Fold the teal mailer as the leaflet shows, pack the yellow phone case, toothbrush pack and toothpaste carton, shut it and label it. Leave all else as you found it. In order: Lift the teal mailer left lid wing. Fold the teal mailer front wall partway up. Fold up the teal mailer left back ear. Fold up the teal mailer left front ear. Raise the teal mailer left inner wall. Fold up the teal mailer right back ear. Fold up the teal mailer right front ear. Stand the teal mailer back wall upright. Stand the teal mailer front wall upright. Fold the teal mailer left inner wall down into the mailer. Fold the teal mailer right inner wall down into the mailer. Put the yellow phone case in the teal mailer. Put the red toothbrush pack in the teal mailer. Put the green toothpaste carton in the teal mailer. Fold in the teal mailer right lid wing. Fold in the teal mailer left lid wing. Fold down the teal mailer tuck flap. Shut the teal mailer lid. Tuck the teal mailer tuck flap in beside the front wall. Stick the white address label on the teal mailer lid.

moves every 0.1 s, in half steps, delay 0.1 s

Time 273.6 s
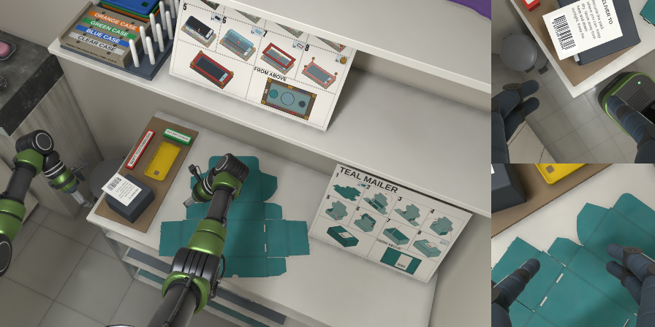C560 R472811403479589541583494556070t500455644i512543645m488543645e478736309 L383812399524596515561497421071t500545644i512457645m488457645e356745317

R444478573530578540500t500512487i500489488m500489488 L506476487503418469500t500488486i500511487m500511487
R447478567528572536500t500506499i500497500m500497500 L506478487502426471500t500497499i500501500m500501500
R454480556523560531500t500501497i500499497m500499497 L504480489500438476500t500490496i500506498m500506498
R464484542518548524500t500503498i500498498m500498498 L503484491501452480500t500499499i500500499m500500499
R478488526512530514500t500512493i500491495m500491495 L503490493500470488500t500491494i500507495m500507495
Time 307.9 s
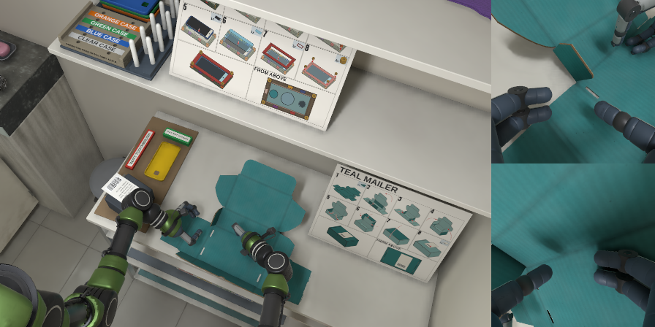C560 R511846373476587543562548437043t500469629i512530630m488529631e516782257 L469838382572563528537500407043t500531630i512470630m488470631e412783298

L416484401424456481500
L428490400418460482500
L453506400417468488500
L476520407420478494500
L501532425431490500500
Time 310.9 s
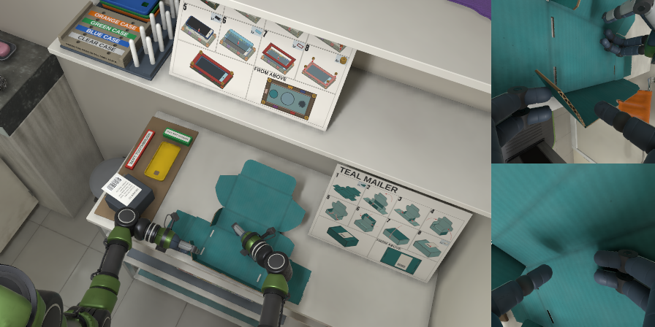C560 R511846373476587543562548438043t500469629i512530630m488529631e516782257 L473837361572569489561431460044t500531630i512469631m488470631e412783294

L565492472498500500500
L556498457
L543506447
L530514445
Rm500510504 L519518451
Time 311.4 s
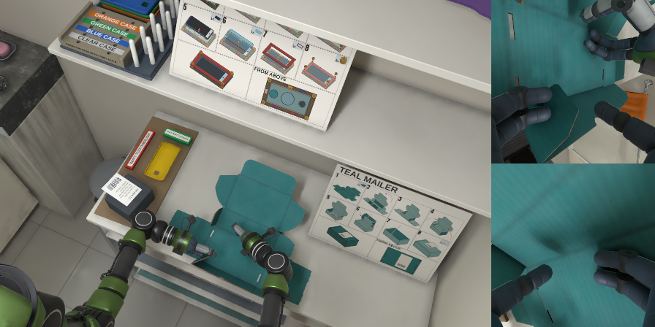C560 R511846373476587543562548438043t500469629i512530630m488529631e516782257 L485836355571569488561431461044t500531630i512470631m488470631e413784288

L510520460
L504514475m500501499
Rm500511504 L500506490
L491488518
L478472544
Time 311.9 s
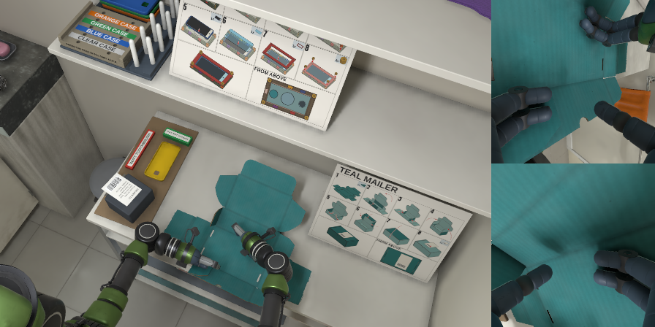C560 R511846373476587543562548438043t500469629i512530630m488529631e516782257 L487838348571569488561431461043t500531630i512470631m488471630e412784284

L465460562
L454458570500500502500m500499501
L445466575502500512500
L433480579502500524500
L420506585505500544500
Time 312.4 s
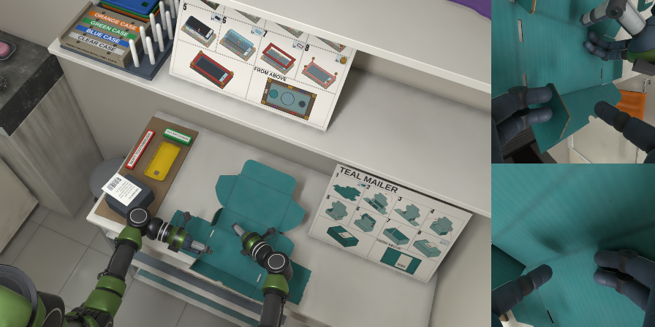C560 R511846373476587543562548438043t500469629i512530630m488529631e516782257 L478831362569571489563433461044t500531630i512470631m488470631e413783294

L407532591507500560500
L401552592509500571500
L402562590509498573500
L416564575508498568500
Rm500512505 L434562558507498558500
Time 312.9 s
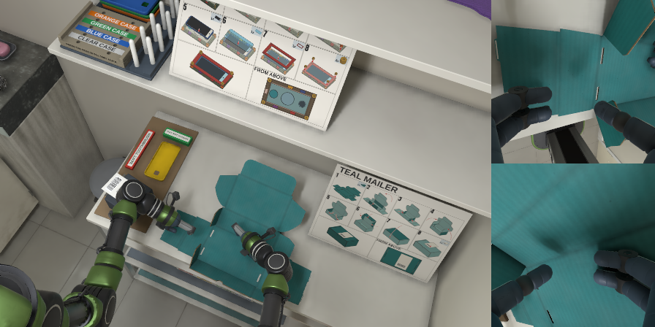C560 R511846373476587543562548438043t500469629i512530630m488529631e516782257 L457840380532595493585468459044t500531630i512470631m488470631e414780308

L461544534504500540500
hold
hold
Rm500511504 L500500502
hold
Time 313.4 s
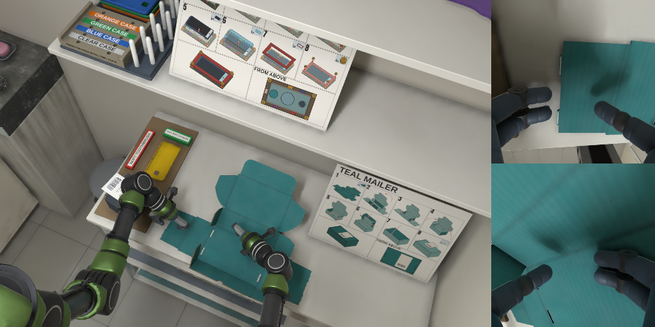C560 R511846373476587543562548437043t500469629i512530630m488529632e516782257 L450847386510599495590489458044t500531630i512470631m488470631e415778313

hold
L508514499t500502500i500499500m500498500
L514524498502500500500
L516524496
Rm500511503 L515514494
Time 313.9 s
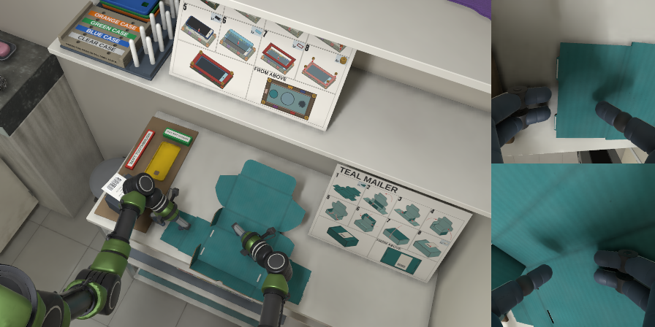C560 R511846373476587543562548437043t500469629i512530630m488529632e516782257 L451850386510599496590489458046t500533630i512469631m488469631e416778313

L515504494
L515500494498500498500
L511498494494500489500i500499500
L508494497488500475500
L504492497485500468500i500501499
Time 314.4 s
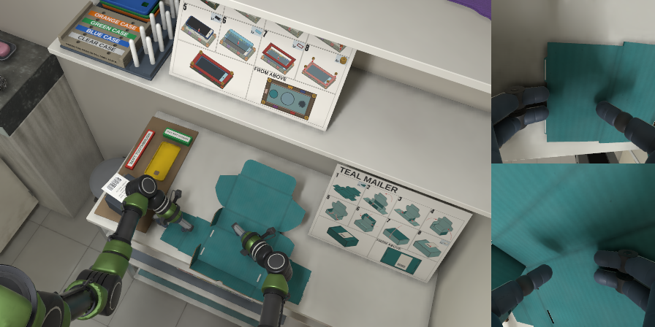C560 R511846373476587543562548438043t500469629i512530630m488529631e516782257 L453850385516599493590483459049t500533630i512466631m488466631e416778313

Rm500510503 L502488500482500464500i500503499m500503499
L502484500485500470500
L504478499488500475500i500504499m500505499
L506472497491500481500i500505499
L508470497493500483500m500506499
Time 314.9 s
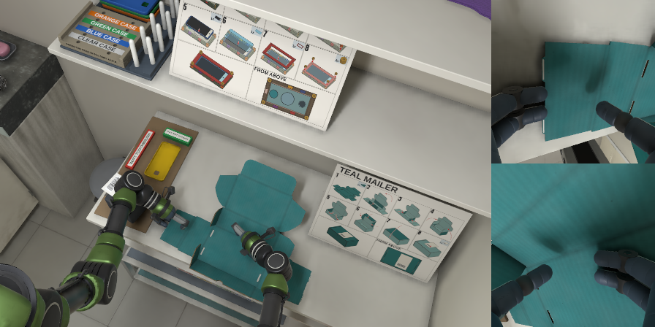C560 R510846373476587543562548437043t500469629i512530630m488530631e516782257 L453846385535592484584462462050t500533630i512465631m488465631e413776318

Rm500509503 L513464494493500483500i500506499m500507499
L517462491491500483500i500507499
L517472491m500508499
L513486494i500508499
Lm500508499
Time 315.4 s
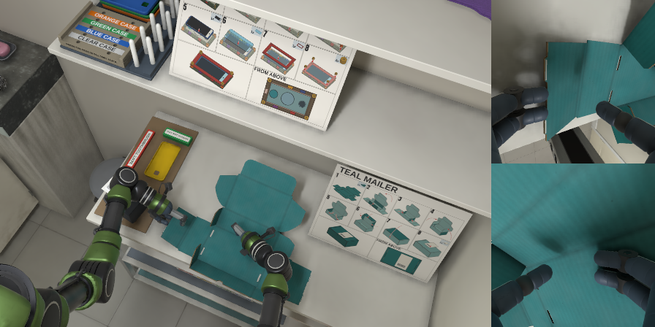C560 R510846373476587543562548438043t500469629i512530630m488530631e516782257 L454839385543588481580453463048t500533630i512467630m488467630e412776319

Rm500508503
hold
Lm500506500
Rm500508504 Lm500505501
Li500504501
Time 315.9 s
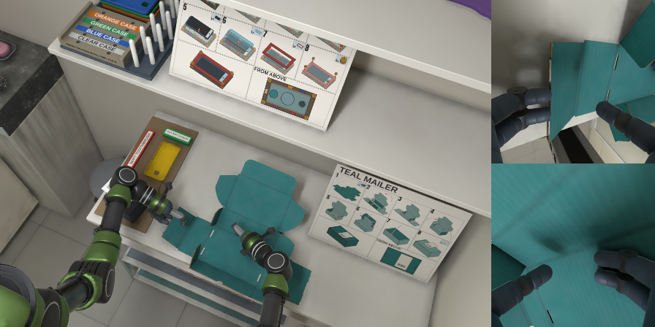C560 R511846373476587543562548438043t500469629i512530630m488529631e517782257 L454838385543588481580453463045t500533630i512470629m488470629e412776319

L515498494499502496500i500503501m500504501
L523486489497502494500
L521480491497502496500i500502501m500503501
L506482497500500500500
L489496506503500506500m500502502
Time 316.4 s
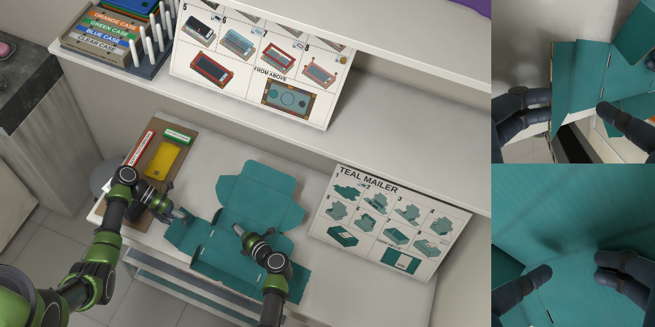C560 R511846373476587543562548438042t500469629i512530630m488529631e517782257 L456835384544588480579452463044t500533630i512471630m488471630e413776318

L477516511506500511500i500499501m500500501
L475534512506500515500i500497500m500497500
L477546511509500519500
Rm500510504 L483550509509500519500m500497499
Rm500511504 L489554506509500519500
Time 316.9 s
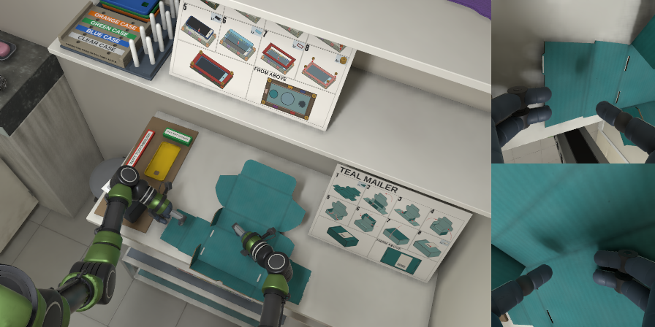C560 R511846373476587543562548437042t500469629i512530630m488528631e517782257 L452842386534593484584462461046t500533630i512469631m488469631e413776318

L494544503506500515500
L498528502
L500512502503500504500
hold
hold
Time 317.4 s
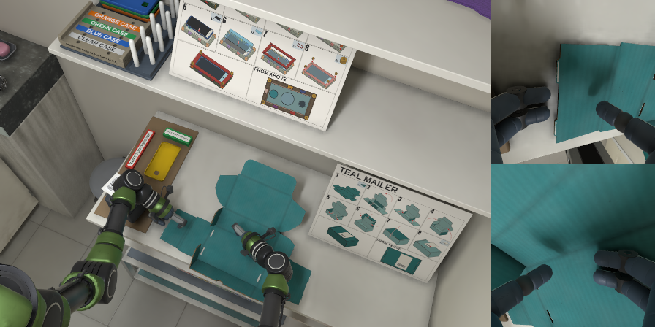C560 R511846373476587543562548437042t500469629i512530630m488529631e516782257 L450848386528595487586469460047t500533630i512469631m488468630e413776318

Rm500511504
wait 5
L504502497503500510500
Rm500511504 L507506495509500517500
L509510495511500523500
L509512495509498521500
L513508494506498515500
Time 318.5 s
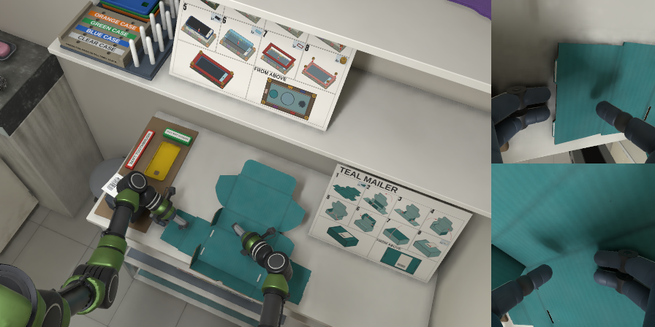C560 R511846373476587543562548437043t500469629i512530630m488529631e516782257 L451849386519598492589479459047t500533630i512469631m488468630e415778314

L515504494503500506500
L513494494497500492500
L508486499491500481500
Rm500511504 L504480499488500472500
L504478499485500470500m500503500
